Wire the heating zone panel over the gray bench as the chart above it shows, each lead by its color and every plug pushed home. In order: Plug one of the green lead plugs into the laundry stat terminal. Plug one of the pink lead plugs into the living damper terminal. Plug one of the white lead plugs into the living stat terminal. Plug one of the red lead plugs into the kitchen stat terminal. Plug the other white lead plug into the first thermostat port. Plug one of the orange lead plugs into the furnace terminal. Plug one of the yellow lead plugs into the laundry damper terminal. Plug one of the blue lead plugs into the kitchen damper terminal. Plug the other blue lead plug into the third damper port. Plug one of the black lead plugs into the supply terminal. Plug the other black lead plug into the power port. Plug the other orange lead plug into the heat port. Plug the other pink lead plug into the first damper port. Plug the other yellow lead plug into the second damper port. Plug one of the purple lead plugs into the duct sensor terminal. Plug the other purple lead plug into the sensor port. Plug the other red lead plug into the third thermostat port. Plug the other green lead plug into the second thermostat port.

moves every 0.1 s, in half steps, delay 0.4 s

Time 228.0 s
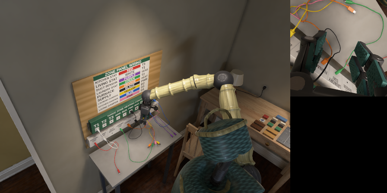C538 R512767516495600503475501403054e620656494

R526586489500426500500e514566530
R519584494501440498500e505560525
R513582498501456498500
R505578503500468500500
R502576505500478500500e485548517
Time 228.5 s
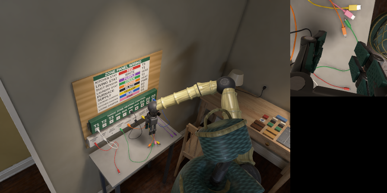C538 R522788510496600498549501413054e630672503

R500562504502484501500e486542513
R501544503502488501500
R500522500
hold
hold
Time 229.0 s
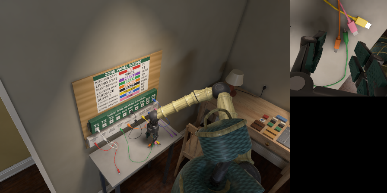C538 R525810510498600497580500439054e628687509

hold
R487504507511498501496
R476510512521498502500
R481506506517498502500
R493500501
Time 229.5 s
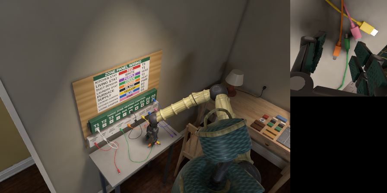C538 R525816511497600497583501444054e626691510

hold
hold
hold
hold
hold
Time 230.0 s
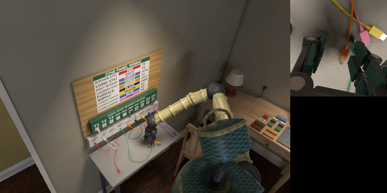C538 R522817512496600508583508445050e621687509

hold
R516504490506500514469e538498501
R531508480511498526500e567494501
R531512480509498525500
R518514487507500517500
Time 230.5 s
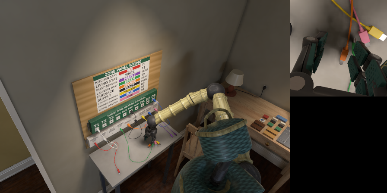C538 R522817513496600508583508445050e621687509

R505512491503500508500
hold
hold
hold
hold
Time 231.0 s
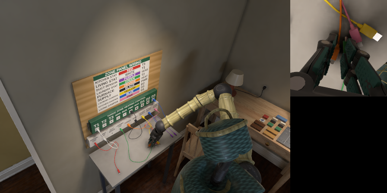C538 R528820509479597515581526447019e632687509

R500504500
R500508500
R500510500
R500508500
R500508500
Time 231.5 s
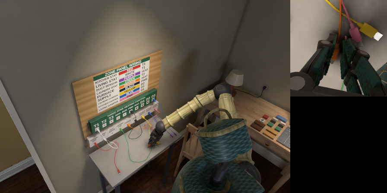C538 R528821509478597514581526447019e632688509

R501508498
R500498500
R498498499
hold
hold
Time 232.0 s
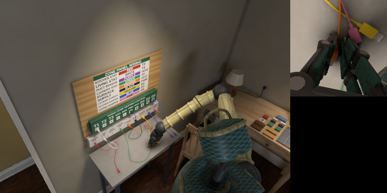C538 R528822509479597515581526447019e632689510

hold
R500500500
hold
R496500503
R491502504
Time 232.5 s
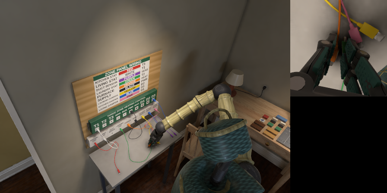C538 R528822509479597515581526447019e631689510

R487504507
R486506509497500496500e489514503
R485514512484500483500e478532509
R484522514474498473500e459542510
R482522513477498475500e455538508
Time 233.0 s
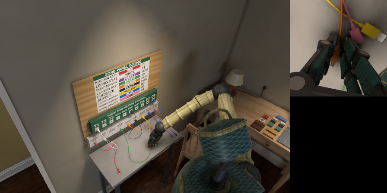C538 R527822509479597514581526447019e631689510

R486522509484500483500
R493520505493500492500
hold
hold
hold
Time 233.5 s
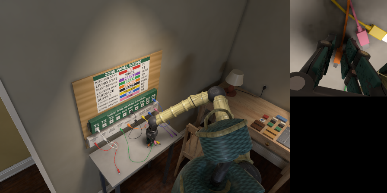C538 R523823512496600498584502446021e624695511

R500496500504500505500
R504476497509500509500
R510476494518500518500
R516486490524500524500e540464492
R514498489522498523500
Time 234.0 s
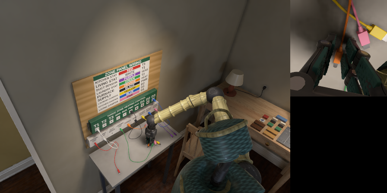C538 R523823512498600495584499446020e622697512

R508502493515498519500
R505502496508498511500
hold
hold
hold
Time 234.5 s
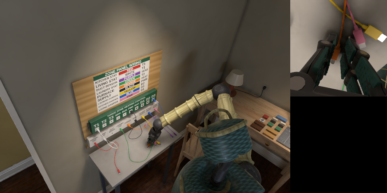C538 R526820510481598511583522448019e630689510

R500500504491502486500
R501498507483502471500
R497496505482500470500e454508501
R498496504484500474500
R501498503490500484500
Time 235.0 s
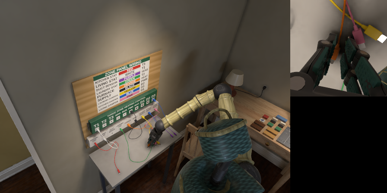C538 R527820510479597513582524449019e632688510

hold
hold
hold
hold
R500504500
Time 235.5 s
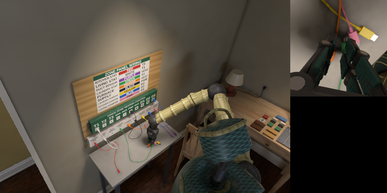C538 R527820511500600500585500447019e623689510

R500508500498498499500
R500510500
R498510499500500500500
R498508499
R500506500
R500506500
